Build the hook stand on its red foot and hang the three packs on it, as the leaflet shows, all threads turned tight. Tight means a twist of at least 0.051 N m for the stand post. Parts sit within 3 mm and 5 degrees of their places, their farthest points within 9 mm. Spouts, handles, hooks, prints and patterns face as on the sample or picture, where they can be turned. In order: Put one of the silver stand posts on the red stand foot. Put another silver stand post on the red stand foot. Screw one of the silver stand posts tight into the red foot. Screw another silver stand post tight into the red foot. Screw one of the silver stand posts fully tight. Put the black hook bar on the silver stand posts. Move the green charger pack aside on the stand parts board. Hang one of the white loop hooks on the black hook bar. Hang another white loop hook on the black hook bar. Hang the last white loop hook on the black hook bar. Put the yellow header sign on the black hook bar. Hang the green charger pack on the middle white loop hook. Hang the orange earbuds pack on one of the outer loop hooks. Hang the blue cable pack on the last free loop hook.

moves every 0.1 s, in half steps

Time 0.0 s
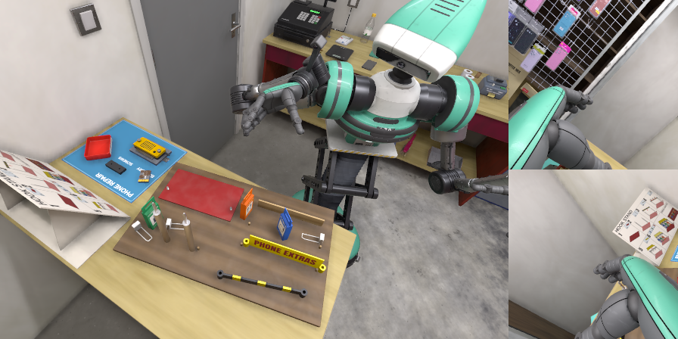C548 R522589364495528404400505507096t515488623i521606624m504606625r487607622l472604602e506632452 L649609332401510495497518598096t515512623i521394624m504394625r487393622l472396602e707679407

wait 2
Li501500500r500511501l500502501
Li502500500m501500500r500542494l502524507
Li502500500m502500500r502563467l506554496
Lr503550448l507560468
Ll505537455
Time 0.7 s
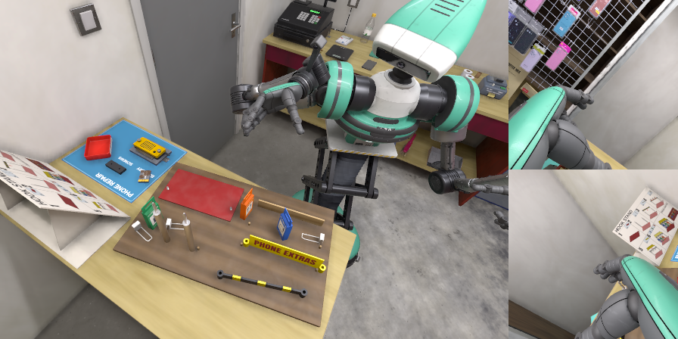C548 R522589364495528404400505507096t515488623i521606624m504606625r487607622l472604602e506632452 L649609332401510495497518598096t515512623i523395624m506394625r489457590l477451597e707679407

Ll501511465
Ll500500486
Lr500499495l500499494
B500498499
B500492497
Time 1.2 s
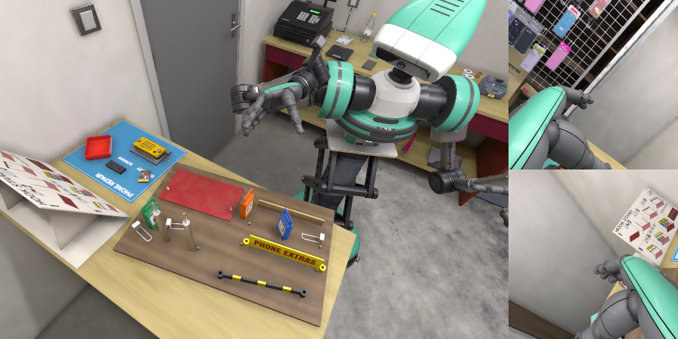C548 R522589364495528404400505507096t515488623i521606624m504606625r487607622l472604602e505632452 L649609332401510495497518598096t515512623i523394624m506394625r490460567l479461560e707679407

B501484495
B501475492
B502468489
B502461487
B502455485
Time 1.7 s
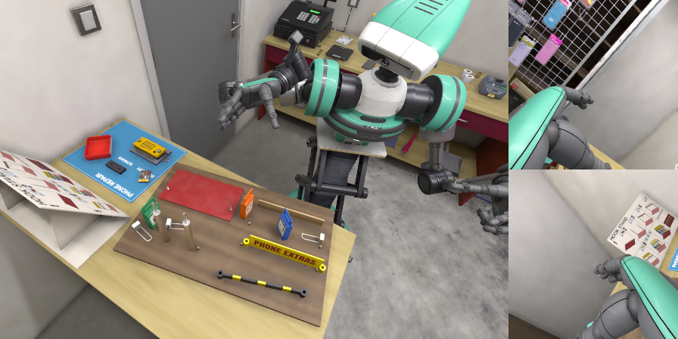C548 R506589369492528404401505510096t515488623i521606624m504606625r487607622l472604602e492632457 L632609333401510498500518598096t515512623i523394624m506394625r490460566l479461560e692679405

B501449483
B501445482
L495498503 B502442481
B502440480
B502439479
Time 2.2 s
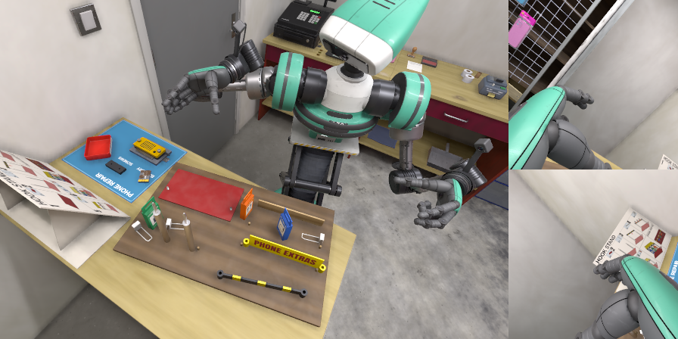C548 R472589380485528405402505517096t515488623i521606624m504606625r487607622l472604602e464632469 L595609336401510505506518598096t515512623i523394624m506394625r490460566l479461560e660679404

B502439479
R501498502 B502440480
B502442481
B502446482
B502451483
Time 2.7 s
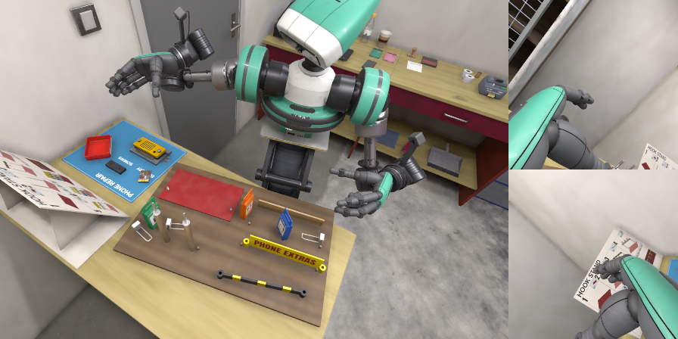C548 R436590394479528406403506524096t515488623i521606624m504606625r487607622l472604602e435632483 L555609341401510512513518598096t515512623i523394624m506394625r490460566l479461560e626679405

B502457486
B501463488
B501470490
B501478492
B501486495
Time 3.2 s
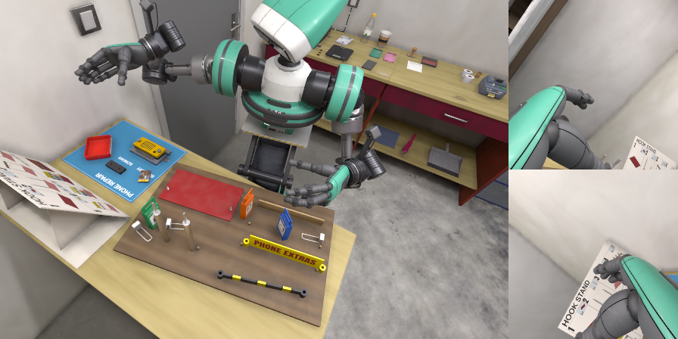C548 R417590403475528407404506528096t515488623i521606624m504606625r487607622l472604602e418632493 L534609346402510516517518597096t515512623i523394624m506394625r490460566l479461560e606679406

hold
hold
hold
hold
hold
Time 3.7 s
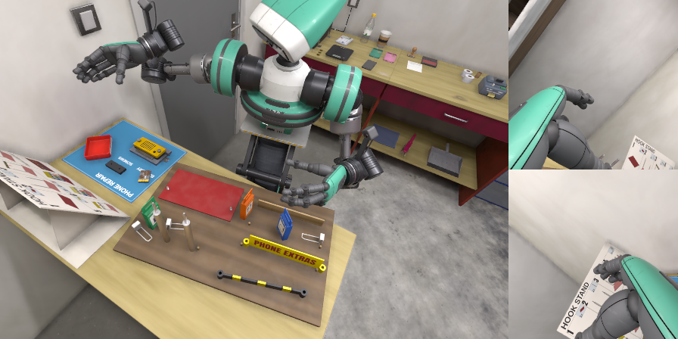C548 R415589404474528408404505528096t515488623i521606624m504606625r487607622l472604602e417632494 L532609346402510516518518597096t515512623i523394624m506394625r490460566l479461560e604679407

hold
R498504500 L498504500
R500516498e499532479 L502518499e515514497
R501534496e500566459 L503534497e524530493
R498554493502500499500e506612417 L501552494502500499500e527544492
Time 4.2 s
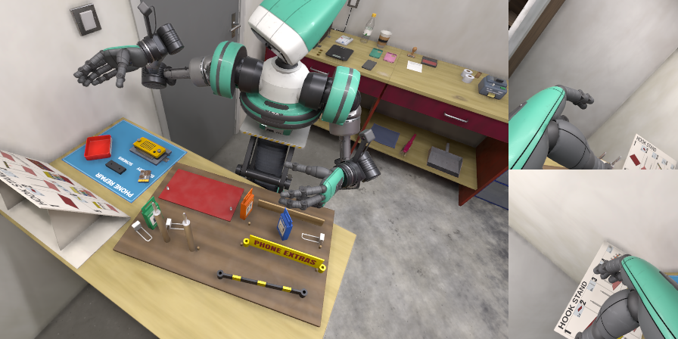C548 R415593404474528408404505528096t515488623i521606624m504606625r487607622l472604602e417639490 L531613346402510516518517597096t515512623i523394624m506394625r490460566l479461560e607682407

R494568482504500499500e510612424 L499556494e523546497
R495570478505500497500e504580456 L499552498e519546498
R494566482507500498500e499554485 L500544500e515544496
R495558486e496546491 L501538502e513542491
R494560484504500499500e496548491 L501538502e513544489
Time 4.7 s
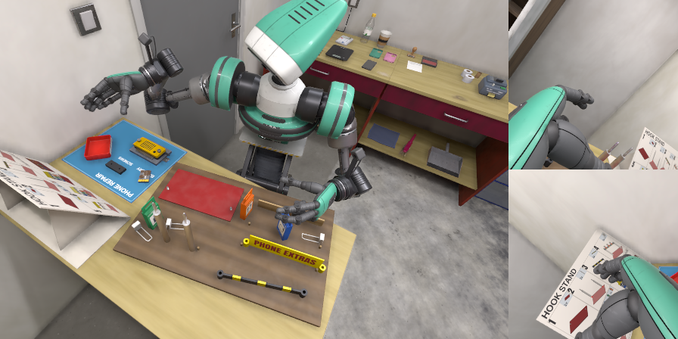C548 R413611400475533409404506528096t515488623i521606624m504606625r487607622l472604602e418660479 L531626345402511516518517597096t515512623i523394624m506394625r490460566l479461560e611693405

R493568480507500498500e496550491 L502540500e515544489
R493568478507500498500e496548491 L502538500e517542488
R496554485504500499500e492538490 L501526502500500502500e517538481
R498528493e490520489 L501508504498500501500e515522479
Re493506494 L501498504e511506488
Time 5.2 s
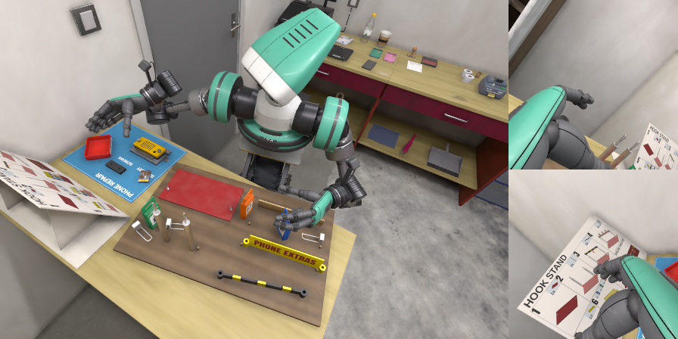C548 R412625395475537411404506529096t515488623i521606624m504606625r487607622l472604602e417671477 L531635346402510516518517597096t515512623i523394624m506394625r490460566l479461560e616703401

R500496502500500500500
R501498502
hold
hold
Le522490501
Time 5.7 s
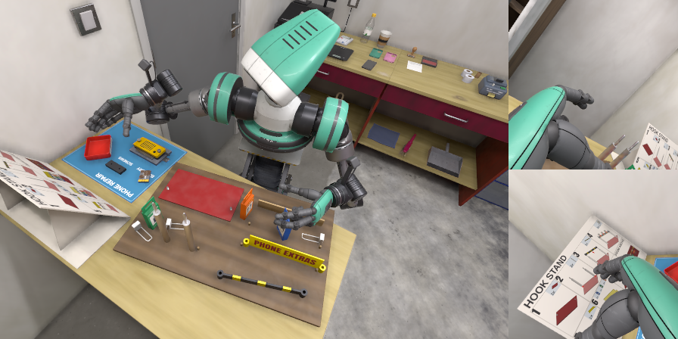C548 R412625396475537411404506529096t515488623i521606624m504606625r487607622l472604602e416670477 L531634346402510516518518597096t515512623i523394624m506394625r490460566l479461560e616703401

L500500498500498500500e551472500
Le570458500
L504498499e572452499
Le570448500
Le565444501
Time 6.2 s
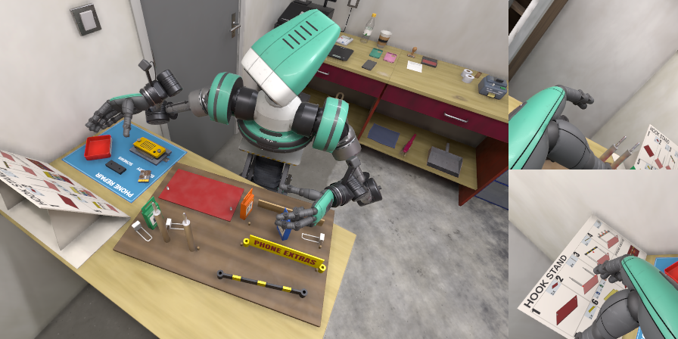C548 R412625396476537411404506529096t515488623i521606624m504606625r487607622l472604602e416671476 L532634346402510516518517597096t515512623i523394624m506394625r490460566l479461560e632692400

Le561438502
L500498500e555436503
Le538452503
hold
hold
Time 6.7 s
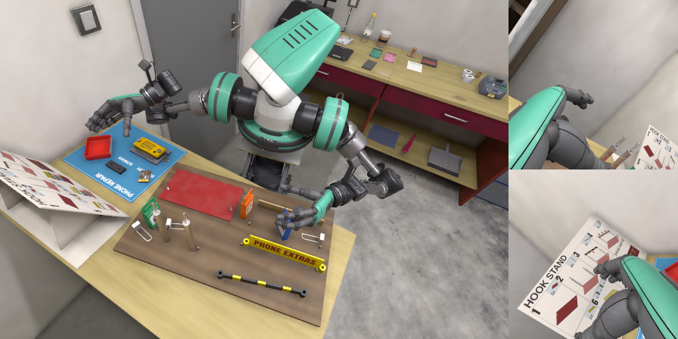C548 R412625396475537410404506529096t515488623i521606624m504606625r487607622l472604602e417671477 L531634346402510516518517597096t515512623i523394624m506394625r490460566l479461560e643680401

hold
hold
L493488496496498491500t500499500i500503501m500501500
L479478493495496478500t500494501i500510501m500507500
L453472491496492466500t500489501i500514501m500512500e451476420
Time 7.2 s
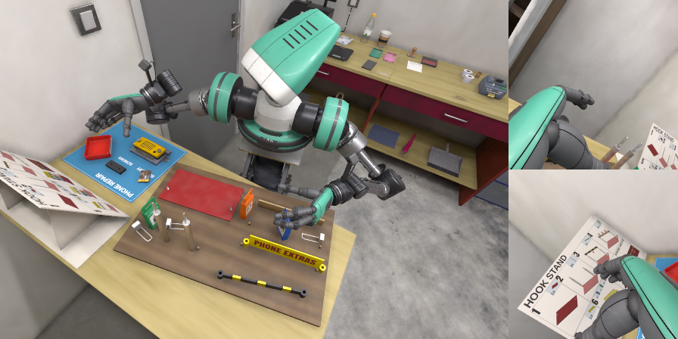C548 R412625396475537411404506529096t515488623i521606624m504606625r487607622l472604602e417670477 L530632345403517515518518597096t515510623i523399625m506396625r490460566l479461560e642677397

L430474493497490460500t500485501i501512500m500512500e406490397
L416474500497490454500t500487500i501511500m500512500e383476389
L416478507494488447500t500488500i500511500m500512500e385438398
L423482512494488441500t500487500i500511500m500512500
L432490517496486439500t500488500i500510500m500512500
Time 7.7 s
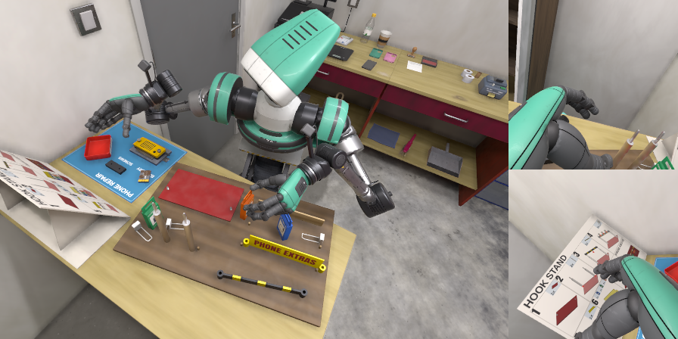C548 R412625395475537411404506529096t515488623i521606624m504606625r487607622l472604602e416670477 L511629344417556504514514598057t515489624i524419626m506416625r490460566l479461560e615665371

L436496519499486438500t500496500i500505500m500505500e395388448
L435502523499486438500t500498500i500503500m500505500e391386465
L431506529500486438500t500497500e383392482
L424516535502486439500t500492499i499506499m500505499r500500499l500500499e380384502
L412520530504486441500t500499500i500501500m500501500r499500500l501500500e381378523
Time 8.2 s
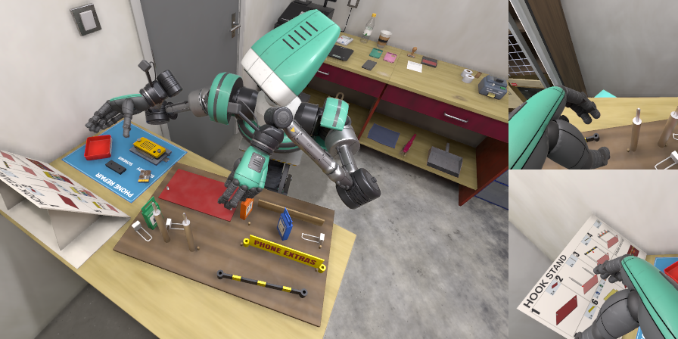C548 R412625395475537411404506529096t515488623i521606624m504606625r487607622l472604602e416671476 L495632349458591497507507599040t515480624i524426625m506425625r490460566l479461560e586637363

L397516516505486446500t500501500r499500500e373374548
L396514497505486452500t500502500r500500501e368394569
L410508474505490464500e379420576
L428506458504494474500e397450576
L454510462503496486500e429472557
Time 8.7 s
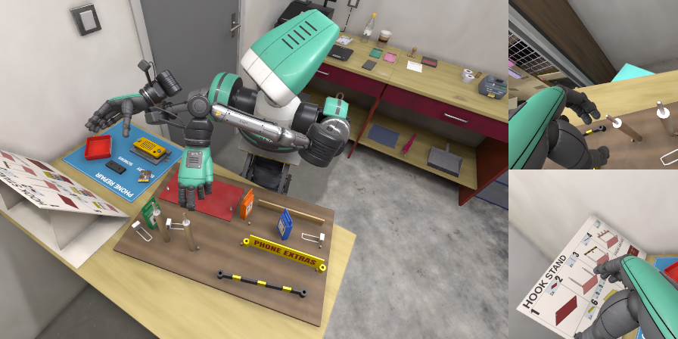C548 R411625396475537411404506529096t515488623i521606624m504606625r487607622l472604602e416670476 L473635346497600500498500600040t515481624i524426626m506425625r490460567l479461560e555613380

L475520477502498492500r500500499e461492534
L490518489
hold
hold
hold
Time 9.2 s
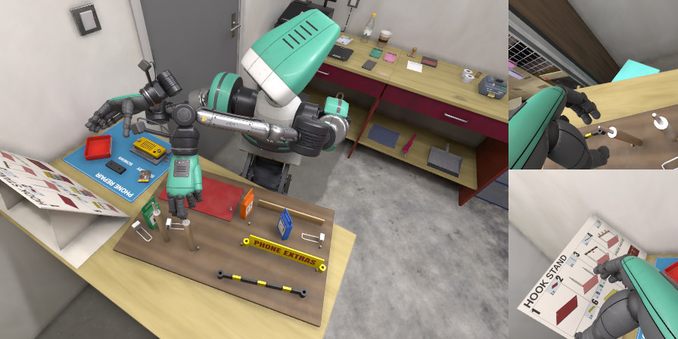C548 R412625395475537411404506529096t515488623i521606624m504606625r487607622l472604602e417671476 L470638342501600501497499600040t515481624i524426626m506425625r490460566l479461560e550612384

L500508490497498503500
L503518478497496505500
L503532480
L502542490500498502500
L500550498
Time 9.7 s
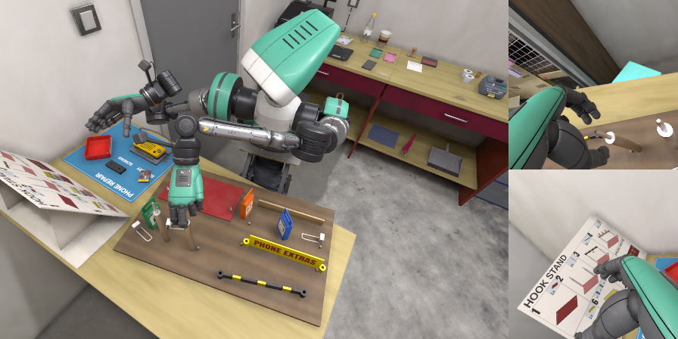C548 R412625395475537411404506529096t515488623i521606624m504606625r487607622l472604602e417671476 L470644339498600499495501600040t515481624i524426626m506425625r490460566l479461560e552615381

L500554500
L500554500
L500552500e507514489
L500544498
L500534500
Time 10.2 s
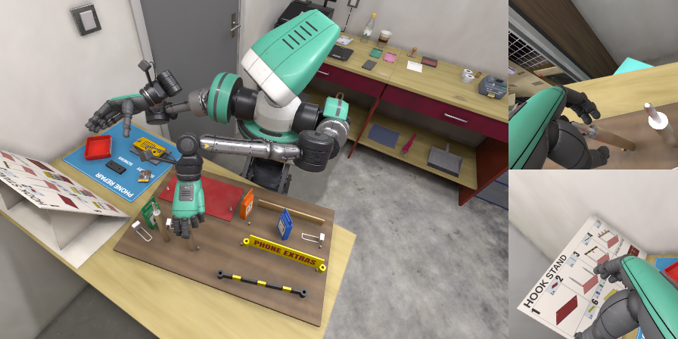C548 R412625395476537411404506529096t515488623i521606624m504606625r487607622l472604602e416671476 L470658339498600499495501600040t515481624i524426626m506425625r490460566l479461560e554619378

L500518500
hold
hold
Lt500498500i500504500m500503500
Lt500496500i500506500m500505500
Li500506500
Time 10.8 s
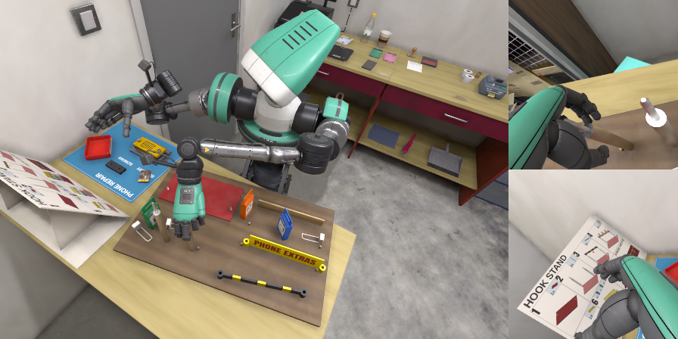C548 R412625395475537411404506529096t515488623i521606624m504606625r487607622l472604602e416671476 L470660339498600499495501600035t515479624i524429626m506428625r490460566l479461560e554620377

L501500502t500496501i500506500m501505500
Li500506500m501505500
Lt500496500i500506500m500505500
Lt500494500i500506500m500505500
Lt500494500i500506500m500505500
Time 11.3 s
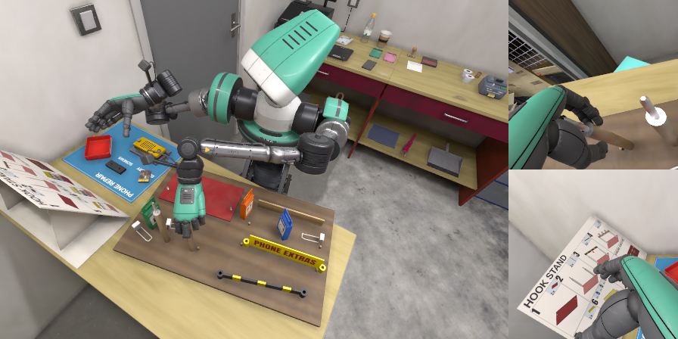C548 R412625395475537411404506529096t515488623i521606624m504606625r487607622l472604602e416671476 L471660339498600499495501600021t515473625i524439626m506436625r490460566l479461560e554620377

Lt500495500i500506500m500505500
Lt500494500i500507500m500505500
Lt500498499i500502499m500501499
Lt500490497i499504498m500504498r500500499l500500499
L500500500t501482493i498507496m499507496r500500497l500500497
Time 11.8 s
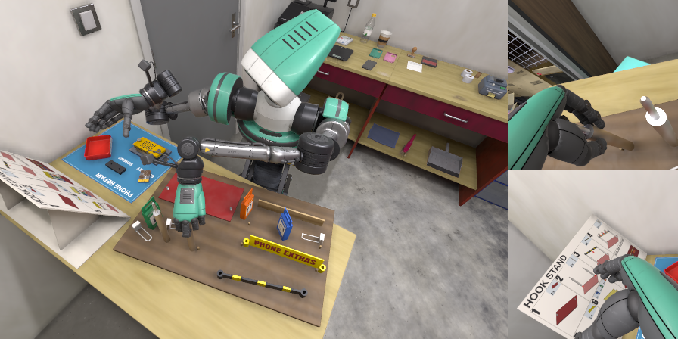C548 R412625395475537411404506529096t515488623i521606624m504606625r487607622l472604602e416671476 L471660339498600499495501600013t515469625i524443626m507439625r490460566l479461560e554620377

Lt502477492i497510496m499510496
Lm499510495r500500497l501500497
Lt502480493i498511496m500511495r500500497l501499497
hold
Lr500500497l500500498
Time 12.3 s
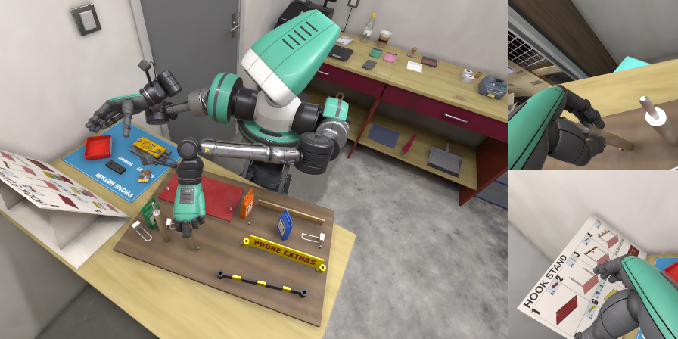C548 R412625395475537411404506529096t515488623i521606624m504606625r487607622l472604602e416671476 L470660339498600499495501600010t515467624i524444625m507440625r490460561l479460555e554621377

Ll500500498
Li497510496r500499497l500500498
hold
L502496500l500499498
Lr500499499l500499499
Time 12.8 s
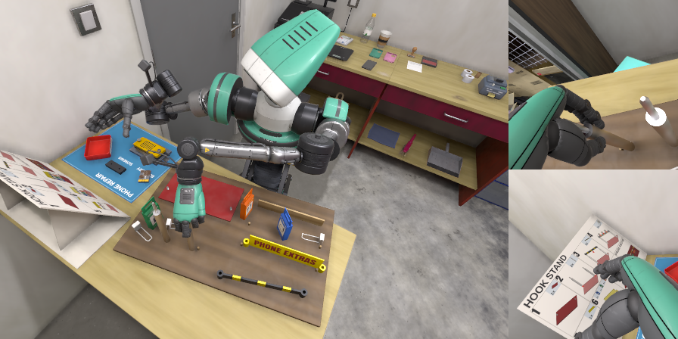C548 R412625395475537411404506529096t515488623i521606624m504606625r487607622l472604602e416671476 L470660339498600499495501600011t515467624i524444625m507440625r490459558l479460552e554621377

hold
hold
L501478502r499499499l500499499
L506460508500498500500
L518458529500496500500
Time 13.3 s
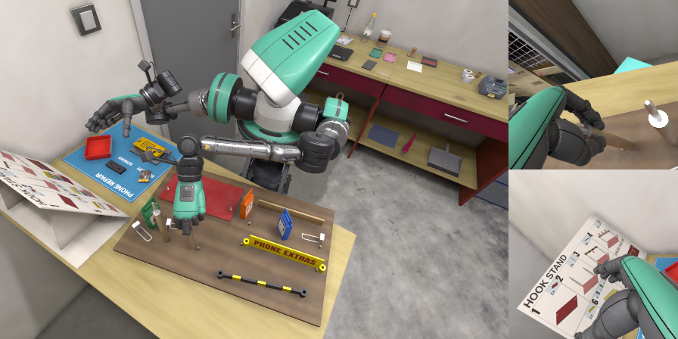C548 R412625395475537411404506529096t515488623i521606624m504606625r487607622l472604602e416671476 L471657340498600499495501600009t516467624i524446625m507439625r490458556l478458551e554619377

L533468551498494500500i498507497r500499499
L542478564498492500500
L546482567500488500500e532474495
L550482564502486499500e534460504
L555480563500484498500e536446513
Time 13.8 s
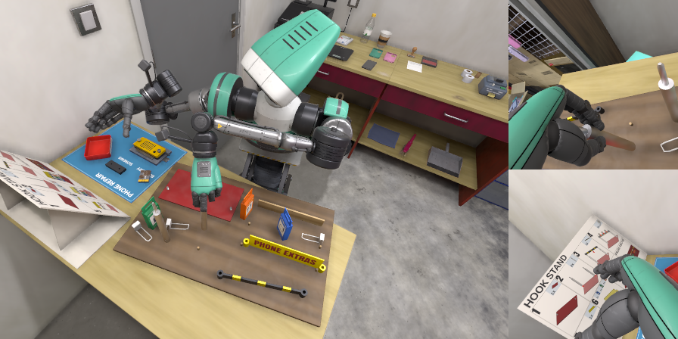C548 R412625395476537411404506529096t515488623i521606624m504606625r487607622l472604602e416671476 L481651355497600498486501599009t516467624i523446625m507439625r490457556l478458551e563612376

L557482561500486498500e541442518
L557488561500488498500e543438525
L556498557e543444527
L551506551e540458520
L535516535e523482508
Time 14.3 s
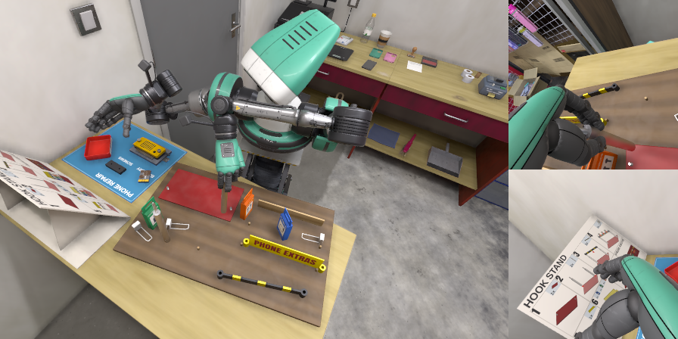C548 R412625395476537411404506529096t515488623i521606624m504606625r487607622l472604602e416671476 L495649370498600498479501598009t516467624i523446625m507439625r490457556l478458551e574599381

L518520519500498500500
hold
L502506500
Lt501480493i499506498m499512494
hold
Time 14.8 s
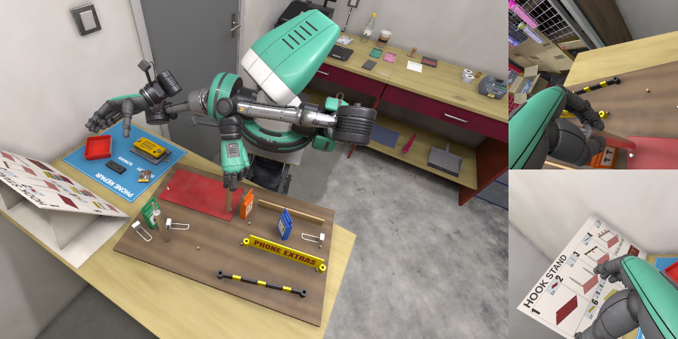C548 R412625395476537411404506529096t515488623i521606624m504606625r487607622l472604602e416671476 L497653372498600498478501597009t516467624i523446625m507439625r490457556l478458551e575598381

hold
L501498502
L502498507
L506498510
L508498510500500498500
